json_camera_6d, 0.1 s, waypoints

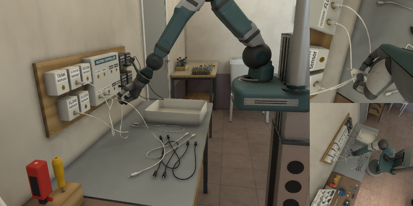R -162 -7 1085, -78 54 -32, 8 58 81, 1, tips 17 35 106, 19 56 108, 7 45 63. Base. Camera 566, -5 -96 -28
{"arm": {"position": [-0.162, -0.007, 1.085], "rotation": [-0.625, -0.604, 0.495, 0.076, 0.584, 0.808], "gripper": 0.001, "thumb": [0.017, 0.035, 0.106], "index": [0.019, 0.056, 0.108], "middle": [0.007, 0.045, 0.063]}, "base": [0.000, 0.000, 0.000]}

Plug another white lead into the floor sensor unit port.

{"arm": {"position": [-0.217, 0.006, 1.097], "rotation": [-0.650, -0.611, 0.452, 0.043, 0.564, 0.825], "gripper": 0.000, "thumb": [0.018, 0.040, 0.103], "index": [0.020, 0.050, 0.104], "middle": [0.007, 0.044, 0.063]}, "base": [0.000, 0.000, 0.000]}
